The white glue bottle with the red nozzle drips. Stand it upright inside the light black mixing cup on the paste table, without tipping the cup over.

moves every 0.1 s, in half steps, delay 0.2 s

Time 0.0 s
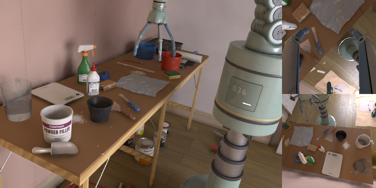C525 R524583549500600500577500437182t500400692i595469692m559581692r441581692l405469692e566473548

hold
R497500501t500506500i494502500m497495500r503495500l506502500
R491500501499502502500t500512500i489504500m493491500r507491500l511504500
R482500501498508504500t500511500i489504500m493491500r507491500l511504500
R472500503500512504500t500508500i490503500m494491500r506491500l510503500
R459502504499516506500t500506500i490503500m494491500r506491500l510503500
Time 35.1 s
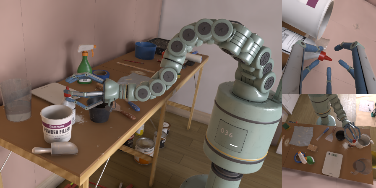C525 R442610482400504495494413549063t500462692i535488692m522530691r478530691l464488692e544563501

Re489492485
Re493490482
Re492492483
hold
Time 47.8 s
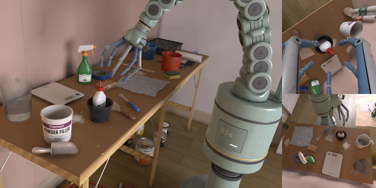C525 R486593502453588493418460541100t500444691i553483692m533545691r467545692l446483691e569499505

R502498501
hold
hold
hold
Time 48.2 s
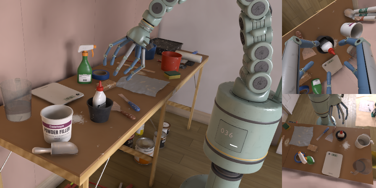C525 R487593502454588493418460541100t500444691i553483692m533545691r467545692l446483691e570499505

hold
hold
hold
hold
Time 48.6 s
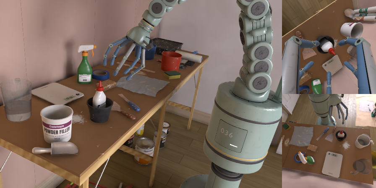C525 R487593502454589493418460541100t500444691i553483692m533546691r467545692l446483691e570499505

hold
hold
hold
hold
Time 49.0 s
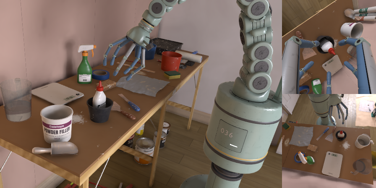C525 R487593502454589493418460541100t500444691i553483692m533546691r467545692l446483691e570499505

done
